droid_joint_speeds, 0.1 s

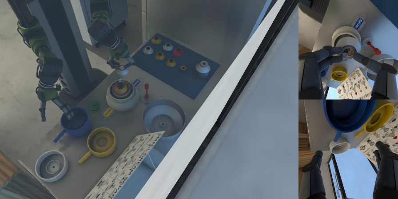R joints 21 -15 127 -37 -100 -46, 397 -436 943, 54 -36 -76, 80 51 32, 126, tips 0 -75 146, 12 74 147, -12 74 147. L joints -44 17 103 -39 -102 -123, 477 -68 988, 0 0 -100, 89 45 0, 22, tips 0 19 129, 12 -20 131, -12 -19 130. Torso joints 677. Base. Camera 1004 -580 1844, -31 44 -85, 81 58 1

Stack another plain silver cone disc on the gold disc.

[0.00, 0.00, 0.00, 0.00, 0.00, 0.00, 0.00, 0.000, 0.000, 0.000, 0.000, 0.000, 0.000, 0.000, 0.000, 0.000, -0.07, 0.17, -0.29, -0.01, 0.06, 0.13, 0.95, 0.000, 0.000, 0.000, 0.000, 0.000, 0.000, 0.000, 0.000, 0.000, 0.000, 0.000, 0.000, 0.00]
